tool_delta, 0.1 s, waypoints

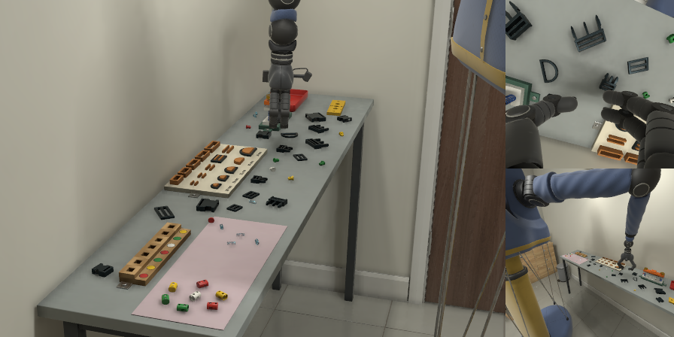R 78 660 2122, -3 100 0, -2 0 -100, 37, tips 0 -31 159, 15 29 160, -15 30 160. Base. Camera 722, 0 35 94, 100 -1 0

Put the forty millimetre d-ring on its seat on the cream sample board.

R526448501501502492500t500500500i500500500m500500500 B500500500
